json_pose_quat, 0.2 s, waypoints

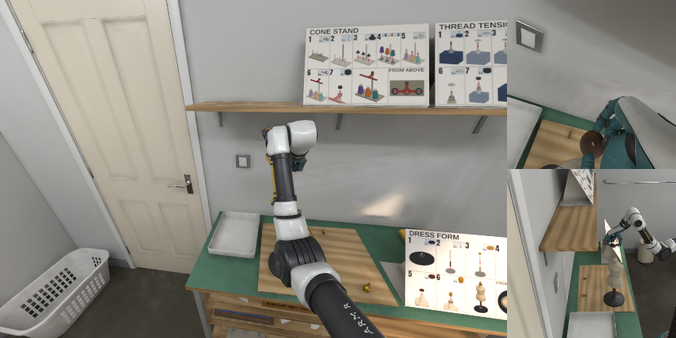R 616 -233 480, 8 16 -98, 87 -50 -1, 17, tips 17 24 107, 17 70 107, 6 44 68, -10 42 60, -21 40 54. Base. Camera 81 -21 789, 88 -15 -44, -17 -99 0
{"arm": {"position": [0.616, -0.233, 0.480], "rotation": [0.047, -0.863, -0.497, -0.076], "gripper": 0.017, "thumb": [0.017, 0.024, 0.107], "index": [0.017, 0.070, 0.107], "middle": [0.006, 0.044, 0.068], "ring": [-0.010, 0.042, 0.060], "little": [-0.021, 0.040, 0.054]}, "base": [0.000, 0.000, 0.000]}

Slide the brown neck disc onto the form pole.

{"arm": {"position": [0.616, -0.232, 0.480], "gripper": 0.014, "thumb": [0.017, 0.026, 0.106], "index": [0.017, 0.068, 0.106], "little": [-0.021, 0.041, 0.054]}, "base": [-0.021, -0.018, -0.002]}
